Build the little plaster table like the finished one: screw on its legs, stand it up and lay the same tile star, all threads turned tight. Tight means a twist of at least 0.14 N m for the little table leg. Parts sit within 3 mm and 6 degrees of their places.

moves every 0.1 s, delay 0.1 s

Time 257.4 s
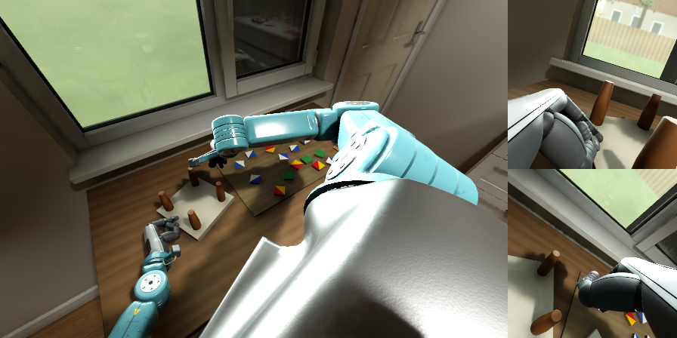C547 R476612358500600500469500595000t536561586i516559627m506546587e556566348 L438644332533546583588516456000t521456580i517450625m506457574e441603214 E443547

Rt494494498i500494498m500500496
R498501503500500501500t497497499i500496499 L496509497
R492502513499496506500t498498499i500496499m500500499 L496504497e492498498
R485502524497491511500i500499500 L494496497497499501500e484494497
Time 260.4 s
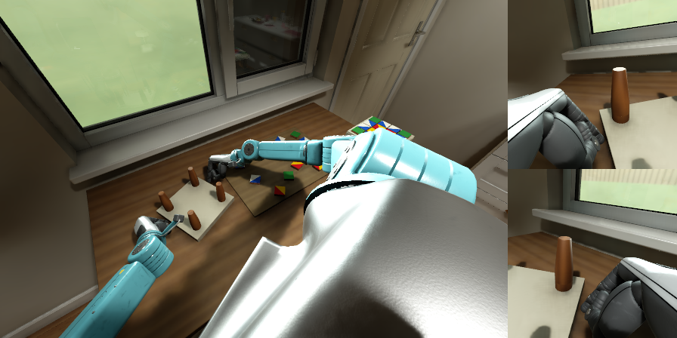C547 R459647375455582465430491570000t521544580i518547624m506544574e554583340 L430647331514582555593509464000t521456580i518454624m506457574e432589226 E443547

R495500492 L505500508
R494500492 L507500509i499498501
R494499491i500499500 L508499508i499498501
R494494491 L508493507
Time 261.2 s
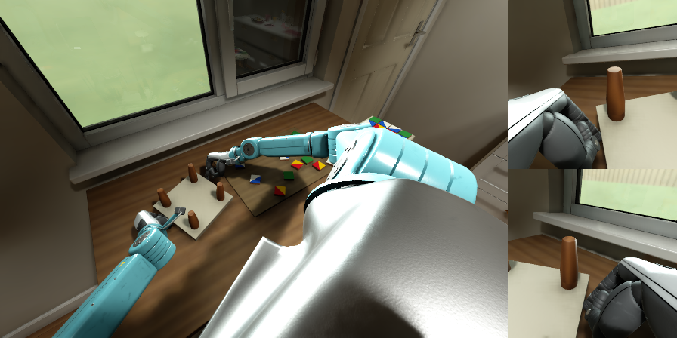C547 R459640373456583466430492571000t521544580i516553626m506544574e557577343 L430641331513583554593508465000t521456580i516448626m506457574e432588228 E443547

R509464482496498496500 L522461497499502494500i501505498e488491499
R512465479495498495500i501493498 L524462494498502493500i501506498e489491499
R511467478494499496500i501491498 L524464492498502493500i501508498e487487500
R508472479495499497500 L521469493499503494500i501507498e487483503
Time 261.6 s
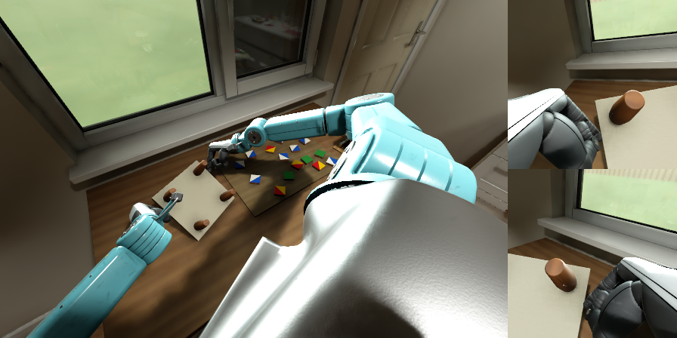C547 R465626369462585463430499572000t521544580i516555627m506544574e564561347 L437626327518585550594500466000t521456580i517449625m506457574e426584226 E443547

R502475482496498498500i502489496 L515473497500503496500i501506498e489485503
R498479486i502488496 L511476500i501508497e494489503
R495481488i502489496 L508478502e496491504
R494482489 L507480504e495487505
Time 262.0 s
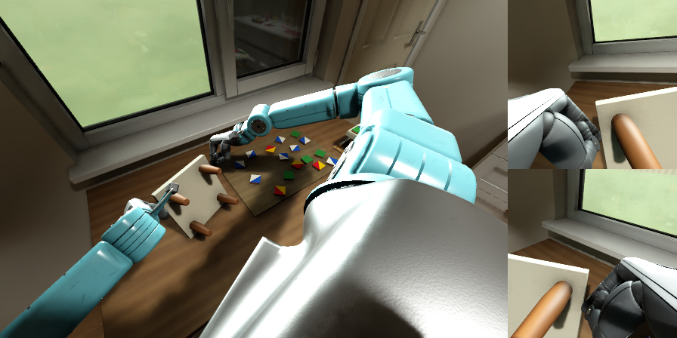C547 R468616365465585461430504571000t521544580i517547624m506544574e567550348 L439617323521585548594496465000t521456580i517450625m506457574e420579226 E443547

R493484489 L508482504e494484506
R493492490 L509490505e497489505
R494502491 L510499505
R495508491 L510504506
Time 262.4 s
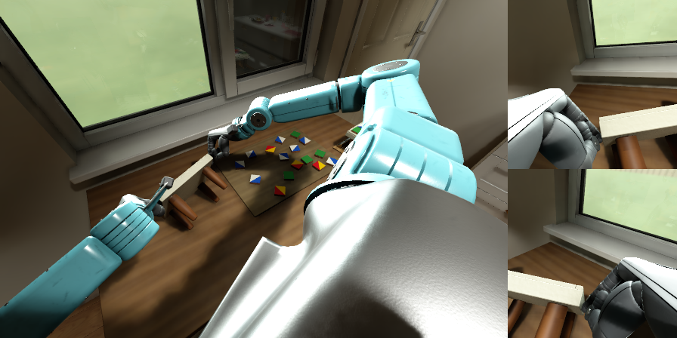C547 R468612365465585461430504571000t521544580i517547624m506544574e568546348 L439613323521585548594496465000t521456580i517451625m506457574e417574226 E443547

R495508491 L509505507
Li501505498
R494501491 L510499506
Ri501493497
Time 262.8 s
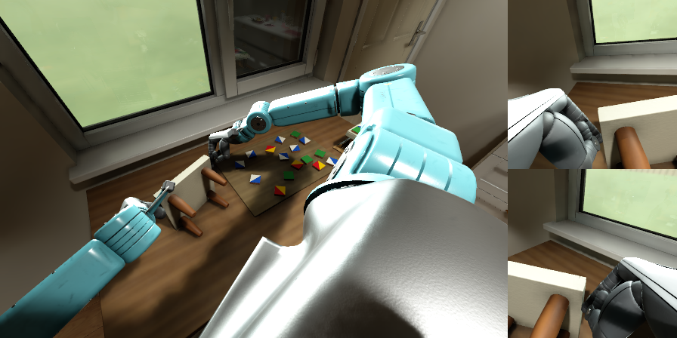C547 R468615365465585461430504571000t521544580i517547624m506544574e567548348 L438616323521585548594496465000t521456580i517452624m506457574e418575226 E443547

hold
Li501504498
R491500493499499503500i502491497 L506498508502502500500
R485502497500499505500 L500499513504502502500
R480503500501499506500 L495500516505502503500
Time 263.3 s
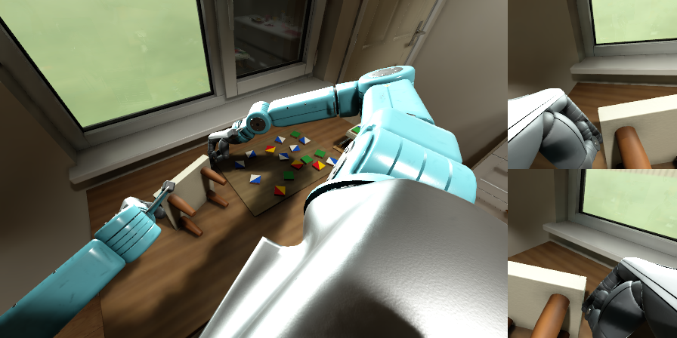C547 R467615366464585462430503571000t521544580i517548624m506544574e567549348 L437616323520585548594497465000t521456580i517453624m506457574e418575226 E443547

R479502501501499506500i501493497 L494500516505503503500
R479503500501499506500 L495501516505503504500
R478505500501499507500i501496498 L494503516504502504500i500502499e505498507
R479507500501499506500 L495505516504502504500i500501499e506498507
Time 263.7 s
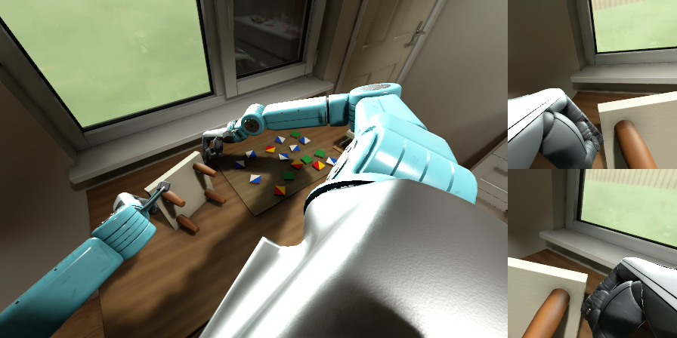C547 R460616370458584465430495571000t521544580i517546624m506544574e564557348 L431616328515584553593506465000t521456580i517454624m506457574e418575226 E443547

R480509499501499506500i501495498 L495506516504502503500e507500507
R484508499i501495498 L498506512504502502500i500500499
R492506498499499503500 L502504506i500499500
R499503500i501494498 L503501499i500499500
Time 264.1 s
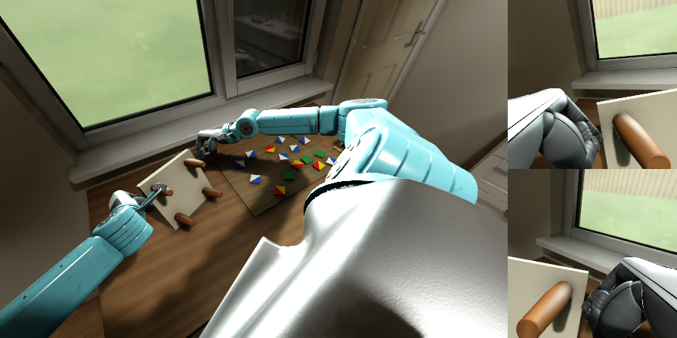C547 R455617373453582468430489571000t521544580i517549625m506544574e560564347 L426618331511582556593512465000t521456580i517453624m506457574e419574227 E443547

R504502505 L500500493i500498500
R503510510500499501500i501494498 L493508493501501501500
R496522512502499502500i500499500 L487523498502500503500i500498501
R490532510503500503500i499503501 L486532504502500504500e508511500
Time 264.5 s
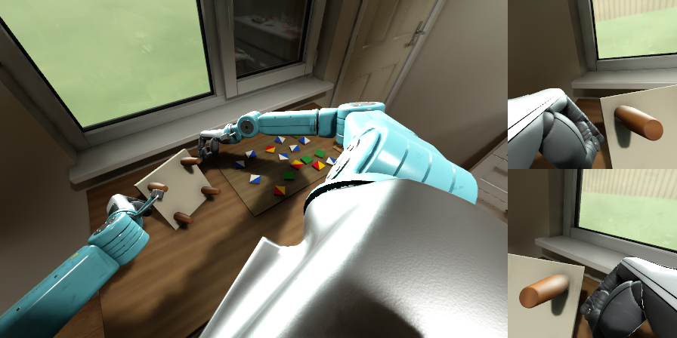C547 R455620376452581467430487570000t521544580i518544623m506544574e560566347 L424620329511581557592513464000t521456580i518454624m506457574e417576225 E443547

R488532509503500504500i500502501 L488533507502500504500e512512503
R492524507502500503500 L491523505502500503500e512512502
R496512503i500502501 L496512502
hold
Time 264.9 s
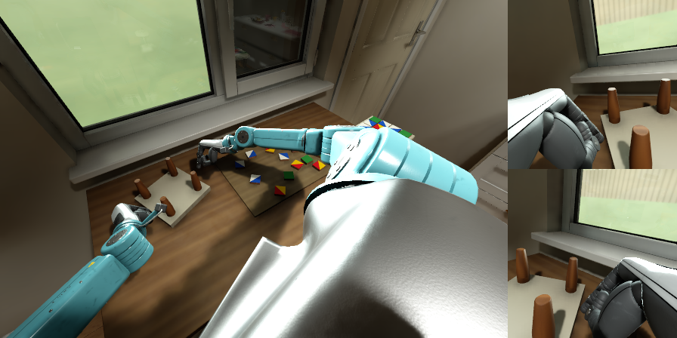C547 R451632379449580469430482569000t521544580i518546624m506544574e553578343 L420632331507580559592518464000t521456580i518452625m506457574e422581225 E443547

hold
hold
L500500500
R500506500e500511497 L500506500e499506500
R500515500e500526493 L500515500e497516500
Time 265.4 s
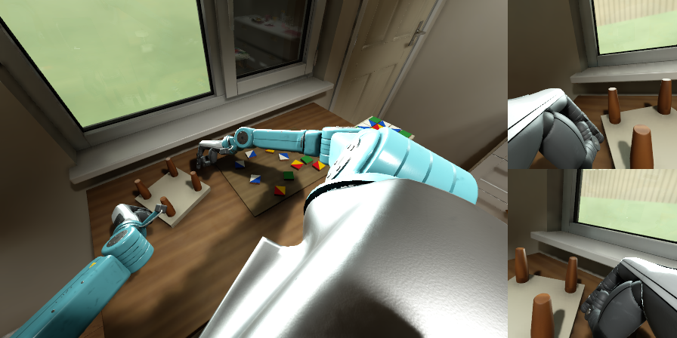C547 R451632379449580469430482569000t521544580i518547624m506544574e553579343 L420632331507580559592518464000t521456580i518452625m506457574e422582225 E443547

R500524500e499536491 L500523500e496524500
R500524501e499537491 L499524500e495525501
R500519500e499533493 L499520500e493523501
R500512500e500526494 L500512500e494517500
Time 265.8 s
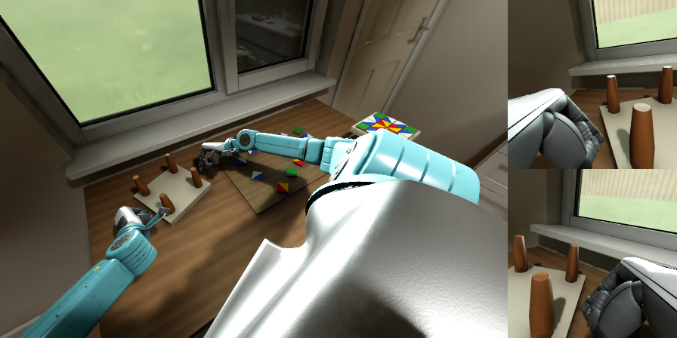C547 R453633378449580469430482570000t521544580i518547624m506544574e554584338 L422633330507580559592518464000t521456580i518452625m506457574e423583224 E443547

R500503500e500515495 L500503500
hold
L501499500
hold
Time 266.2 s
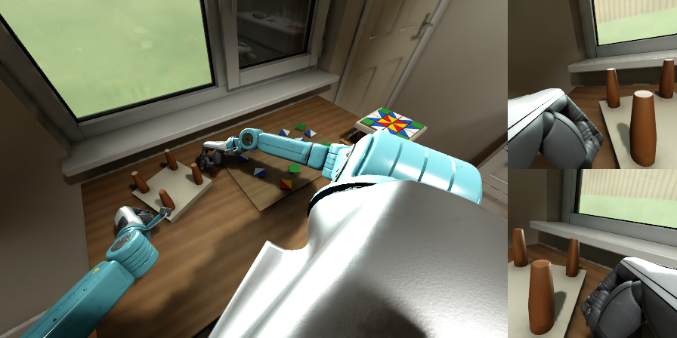C547 R455631377449580469430482569000t521544580i518547624m506544574e556587336 L423631329507580559592518464000t521456580i518452625m506457574e422583223 E443547

hold
R494488507499501498500 L492488503499500498500
R486476515498501496500 L481476507497500496500
R475475528496501493500 L464475513495501493500
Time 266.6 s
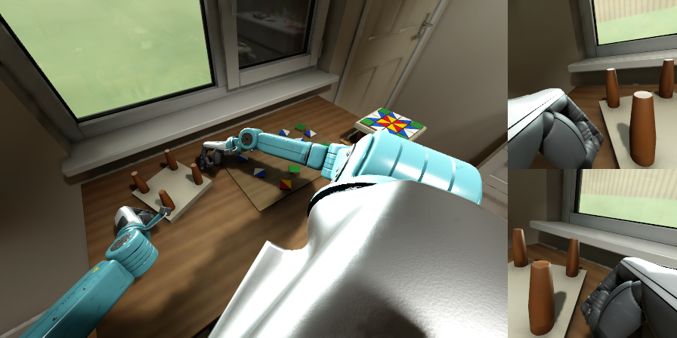C547 R454630378449580469431483570000t521544580i518547624m506544574e554586337 L422630330508580559592517464000t521456580i518452625m506457574e422582223 E443547

R468485534494501491500 L455484517494501491500e493471515
R475502525495501493500 L466501513496501493500
R489517511 L485516506
R498516502 L498517500500500499500
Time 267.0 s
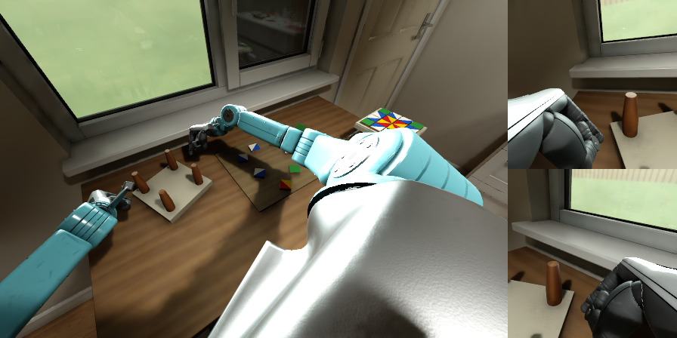C547 R444624389457583464430495572000t521544580i518547624m506544574e537582343 L408624335517583553593505462000t521456580i518452625m506457574e420572228 E443547

R500506501
hold
hold
R500500500 L500501500
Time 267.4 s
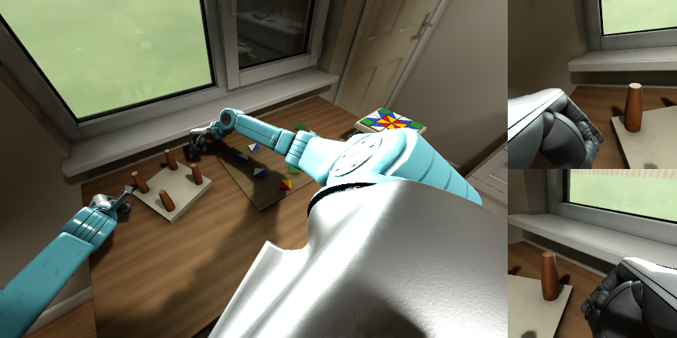C547 R443628390458583464430496572000t521544580i518547624m506544574e534584342 L407628335518583553593504462000t521456580i518452625m506457574e421574229 E443547

hold
hold
R497507494 L504507506
R493514490 L507514511499500500500
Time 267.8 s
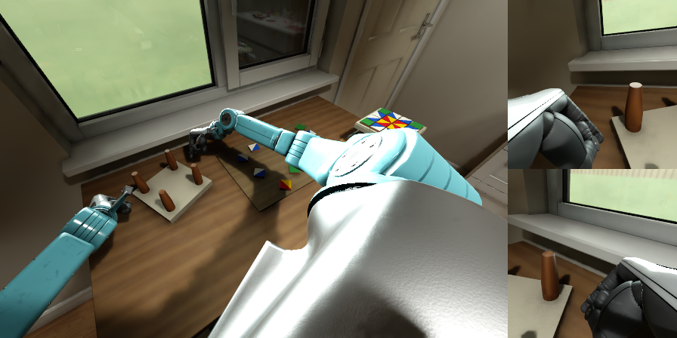C547 R443628390457583464431495572000t521544580i518547624m506544574e534584342 L407628336518583553593504463000t521456580i518452625m506457574e421574229 E443547

R493518489 L507517511
R494515491 L505514509
R495510492 L505509507
R495505492 L505505508
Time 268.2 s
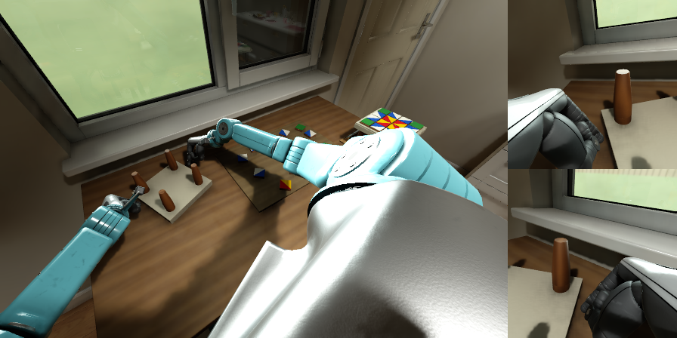C547 R440635385457583464430495572000t521544580i518547624m506544574e533587340 L410635340518583552593504462000t521456580i518452625m506457574e430575235 E443547

R495502492 L505502508
R495500492 L506500508
R494500492 L507499508
R493499491 L508498508
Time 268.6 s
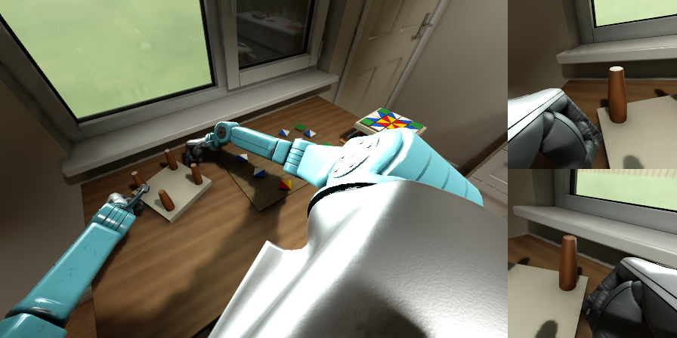C547 R439635384458584465431495572000t521544580i517549625m506544574e533588340 L410636342517584552593504463000t521456580i517452625m506457574e435574239 E443547

R494494491i500499500 L509493507
R495487491 L511486506e490494498
R497477490i501495499 L513475504i500504499
R500469489i501495499 L516467502
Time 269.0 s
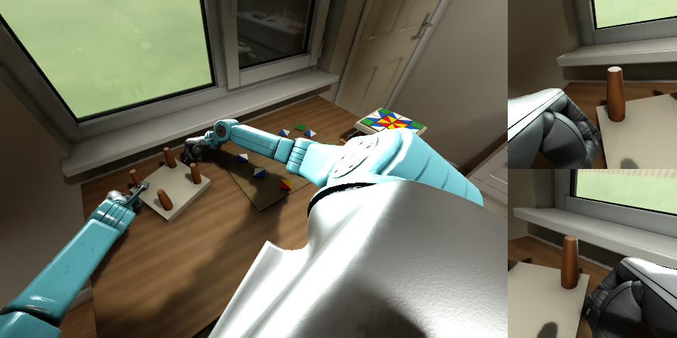C547 R440632383458584465431495573000t521544580i516554626m506544574e535587340 L410632342516584551593504464000t521456580i516447626m506457574e434573239 E443547

R505466486i501493498 L520464499i501506498
R509465483i501493498 L524463496i501509497
R513467480i502490497 L527465493i502511497
R515469477i501491497 L529467490i502513496e483490490
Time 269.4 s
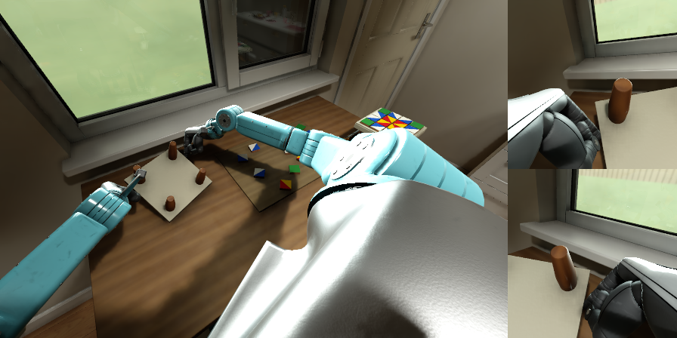C547 R444618380458584466432495573000t521544580i516553626m506544574e543583342 L415619339516584552593505464000t521456580i516445627m506457574e424570233 E443547

R516474475i502490497 L530472489e485487492
R516478476 L530476489i502511497e489489494
R512482479i501493497 L526481493i502511496e494493497
R507485482i501492497 L522484496e497495499
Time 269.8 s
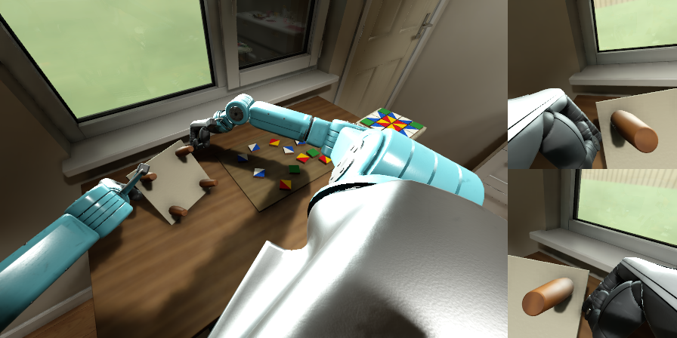C547 R452609374458584466432495573000t521544580i517549625m506544574e555576344 L423609332515584552593505465000t521456580i517450625m506457574e416566229 E443547

R503487484 L518484498i502509497e498495500
R502487484498498501500 L517484500i501508497e498495501
R500486486 L515483501
R498486487i502489496 L513484503i501506498
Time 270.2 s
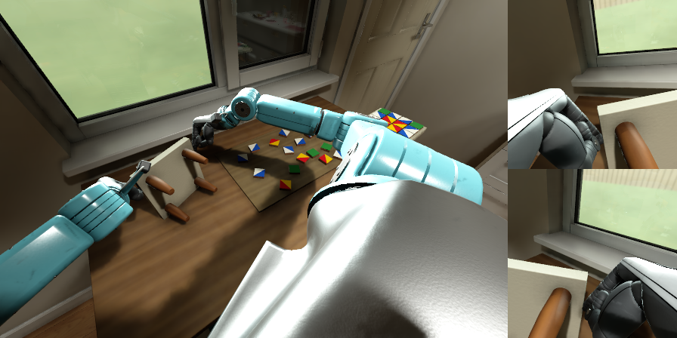C547 R456603371458584466431495573000t521544580i517550625m506544574e561571344 L426604329516584551593504464000t521456580i517453624m506457574e414563227 E443547

R496493489e501496501 L511490504
R496502490i502489496 L510499505i501506498
R495508491i502490496 L510505506i501506498
R495509491 L510506507
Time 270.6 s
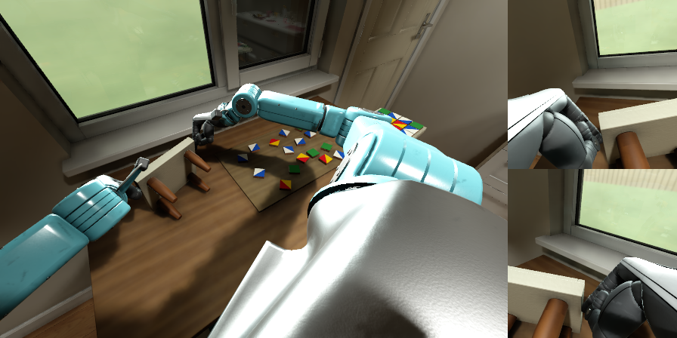C547 R456602370458584466431495572000t521544580i517547624m506544574e562569345 L427602328516584551593504464000t521456580i517452625m506457574e413563227 E443547

L511503506
R495501490
Ri501494497 Li501508497
hold
